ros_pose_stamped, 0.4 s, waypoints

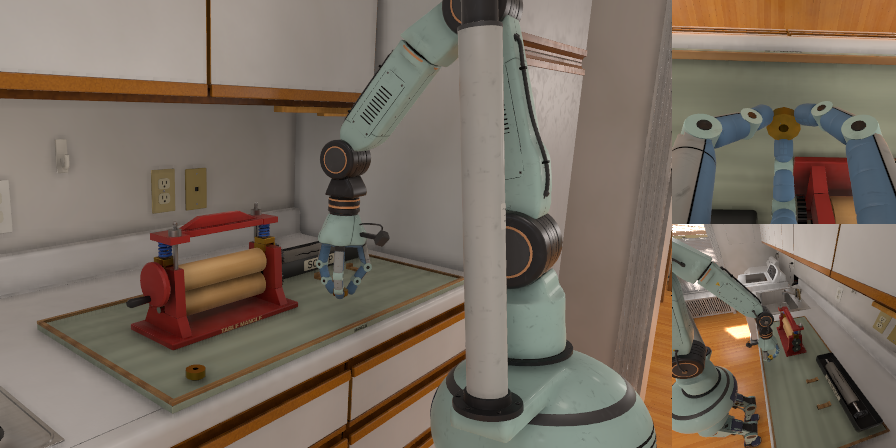R 303 41 73, -1 0 -100, 47 88 0, 23, tips 0 -19 146, 17 9 146, -18 10 147. Base. Camera -379 868 426, 63 -75 -21, -76 -65 4
pose: {position: {x: 0.3031, y: 0.0414, z: 0.0731}, orientation: {x: -0.241, y: -0.971, z: 0.001, w: 0.003}}
gripper: {position: 0.0230}
thumb: {thumb_x: 0.0000, thumb_y: -0.0190, thumb_z: 0.1458}
index: {index_x: 0.0167, index_y: 0.0091, index_z: 0.1464}
middle: {middle_x: -0.0179, middle_y: 0.0099, middle_z: 0.1468}
base: {forward: 0.0000, left: 0.0000, turn_left: 0.000}

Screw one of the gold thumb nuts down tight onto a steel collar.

pose: {position: {x: 0.3524, y: 0.0558, z: 0.1574}, orientation: {x: -0.116, y: -0.993, z: -0.001, w: 0.005}}
gripper: {position: 0.0083}
thumb: {thumb_x: 0.0000, thumb_y: -0.0069, thumb_z: 0.1398}
index: {index_x: -0.0008, index_y: 0.0001, index_z: 0.1369}
middle: {middle_x: 0.0011, middle_y: -0.0001, middle_z: 0.1358}
base: {forward: -0.0003, left: -0.0003, turn_left: 0.000}
